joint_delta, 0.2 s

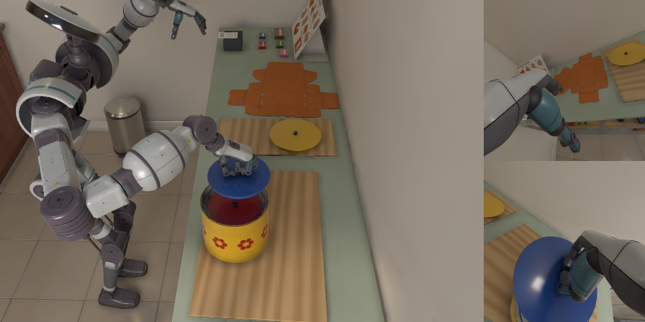R joints 111 69 -80 117 68 -70 45, 695 -312 285, 1 1 -100, 100 9 1, 4, tips 24 39 133, 27 72 135, 9 55 78. L joints 1 65 64 135 71 -109 37, 403 555 370, 0 0 -100, -92 -38 0, 119, tips 21 14 152, 30 -130 154, 6 -130 154. Torso joints 491. Base. Camera 796 -1473 1373, -6 75 -66, 100 6 -2

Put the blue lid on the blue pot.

R483531501509494517493496t502511495i502489494m500500500 L500500500500499500500500 B500500500
